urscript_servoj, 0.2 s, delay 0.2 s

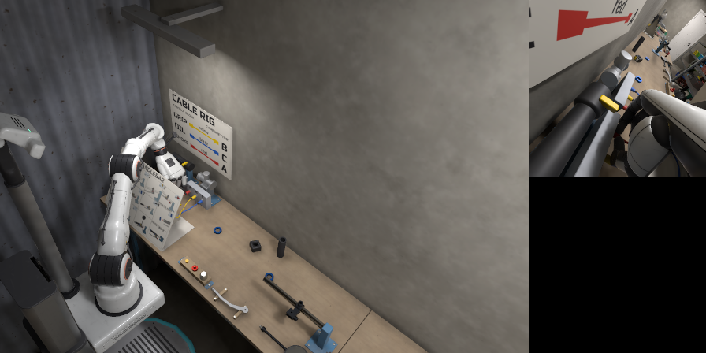R joints -42 50 64 -57 106 104, 598 350 44, 1 10 -99, 0 -100 -10, 0, tips 20 54 155, 26 80 158, 9 63 90, -14 59 81, -31 59 74. Torso joints 528. Base. Camera -222 -851 1439, 58 46 -68, 67 -74 8
servoj([-0.7257, 0.8805, 1.1196, -0.9864, 1.8442, 1.8207])
rq_move(255)
set_thumb([0.020, 0.054, 0.155])
set_index([0.026, 0.080, 0.158])
set_middle([0.009, 0.063, 0.090])
set_ring([-0.014, 0.059, 0.081])
set_little([-0.031, 0.059, 0.074])
set_torso([0.528])
set_base([0.000, 0.000, 0.0000])

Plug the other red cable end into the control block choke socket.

servoj([-0.7385, 0.8389, 1.1898, -0.9688, 1.8053, 1.8602])
set_thumb([0.027, 0.070, 0.146])
set_index([0.030, 0.061, 0.146])
set_ring([-0.014, 0.060, 0.081])
set_little([-0.030, 0.058, 0.074])
set_base([0.001, 0.000, -0.0012])
